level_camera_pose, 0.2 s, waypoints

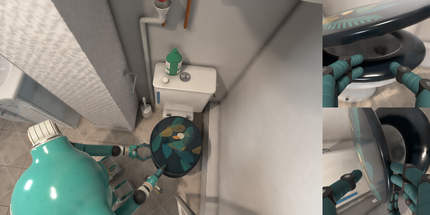R 2 1266 37, 52 58 63, -38 81 -45, 46, tips 0 -32 146, 12 31 146, -12 32 147. L -85 1378 153, 94 34 0, 0 0 -100, 43, tips 0 31 146, 12 -29 147, -12 -29 147. Camera 1823, 0 94 33, 100 0 0
R501817259552558563462581455046t500500500i500500500m500500500 L479845288594534500500500400043t500500500i500500500m500500500

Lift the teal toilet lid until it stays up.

R502815262553555564465584458031i500488498m500491500 L485844290594535500500500400043
